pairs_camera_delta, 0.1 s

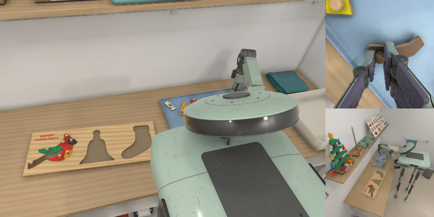R 420 -100 1443, -6 69 72, -28 68 -68, 11. Base. Camera 976, 6 -70 -72

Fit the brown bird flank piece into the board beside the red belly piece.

position x=-2 y=-13 z=-16 rotation rx=-0.1 ry=+0.0 rz=-0.3 grip=-4 | base forward=+0 left=+0 turn_left=+0.0
